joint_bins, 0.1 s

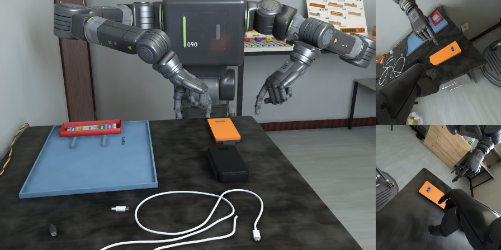R joints 105 33 -102 99 117 -51 -45, 461 -21 807, 0 0 -100, -16 99 0, 43, tips 15 7 124, 15 86 125, 7 43 74, -10 41 66, -22 39 60. L joints 65 59 -47 113 91 -79 -25, 451 222 823, -3 10 -99, -33 94 11, 0, tips 33 -77 94, 29 -110 121, 6 -41 64, -10 -37 59, -22 -37 55. Torso joints 169. Base. Camera 1502 32 1161, -94 -6 -35, -6 100 -1

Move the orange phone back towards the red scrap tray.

127 121 127 127 125 132 134 106 128 131 128 128 127 128 128 128 128 128 128 128 128 128 128 128 128 128 128 128 128 128 0 128 128 128 128 128 128 128 128 128 128 128 128 128 128 128 128 128 128 128
